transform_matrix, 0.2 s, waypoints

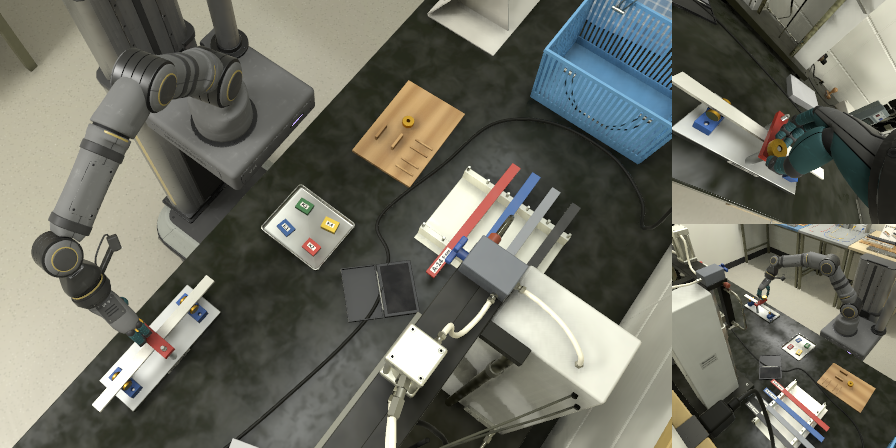R 279 -463 56, 0 0 -100, 98 -20 0, 23, tips 13 22 104, 20 59 105, 5 56 104. Base. Camera 726 -457 1222, -22 29 -93, 79 61 0
matrix: 0.203 0.979 -0.003 0.279 0.979 -0.203 0.003 -0.463 0.002 -0.004 -1.000 0.056; gripper: 0.023; thumb: 0.013 0.022 0.104; index: 0.020 0.059 0.105; middle: 0.005 0.056 0.104
base: 0.000 0.000 0.000

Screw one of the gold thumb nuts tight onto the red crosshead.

matrix: 0.897 0.441 -0.006 0.277 0.441 -0.897 0.005 -0.462 -0.003 -0.007 -1.000 0.056; gripper: 0.007; thumb: 0.014 0.033 0.101; index: 0.019 0.057 0.104; middle: 0.005 0.052 0.103
base: 0.001 0.001 0.000
